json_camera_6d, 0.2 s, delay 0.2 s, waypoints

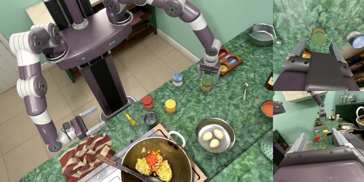R -175 118 969, 84 -50 20, 52 64 -57, 86. L 399 -75 1168, 17 58 79, -89 -26 38, 82. Base. Camera 1050, -16 -58 -80
{"right": {"position": [-0.175, 0.118, 0.969], "rotation": [-0.154, -0.581, -0.799, 0.517, 0.642, -0.567], "gripper": 0.086}, "left": {"position": [0.399, -0.075, 1.168], "rotation": [-0.431, 0.768, -0.474, -0.887, -0.263, 0.379], "gripper": 0.082}, "base": [0.000, 0.000, 0.000]}

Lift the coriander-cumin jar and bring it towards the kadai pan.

{"right": {"position": [-0.175, 0.117, 0.969], "rotation": [-0.155, -0.581, -0.799, 0.522, 0.638, -0.566], "gripper": 0.086}, "left": {"position": [0.402, -0.060, 1.191], "rotation": [-0.441, 0.764, -0.471, -0.882, -0.272, 0.384], "gripper": 0.082}, "base": [0.000, 0.000, 0.000]}
